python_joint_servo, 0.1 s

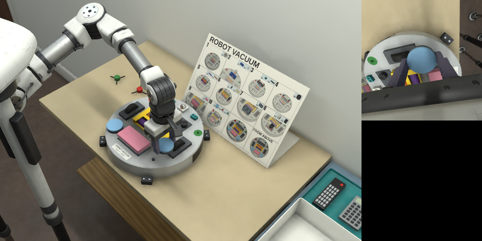R joints 19 107 92 109 75 83 -12, 371 -454 929, 1 -1 -100, -91 41 -1, 56. Torso joints 604. Base. Camera -394 -817 1906, 65 26 -72, 37 -93 0
arm.servo_j([0.328, 1.871, 1.609, 1.905, 1.312, 1.440, -0.213])
arm.gripper.move(0.056)
torso.move(0.604)
base.move(0.000, 0.000, 0.000)

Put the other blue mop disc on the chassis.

arm.servo_j([0.297, 1.860, 1.624, 2.011, 1.331, 1.402, -0.292])
arm.gripper.move(0.046)
